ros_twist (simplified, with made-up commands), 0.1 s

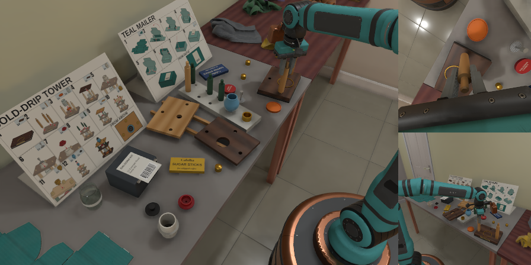R 545 -263 130, 0 0 -100, 64 77 0, 23. Camera 210 736 821, 42 -55 -72, -80 -60 0

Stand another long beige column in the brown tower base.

twist: {linear: {x: -0.001, y: 0.001, z: -0.025}, angular: {x: 0.00, y: 0.00, z: 0.00}}
gripper: {position: 0.001}
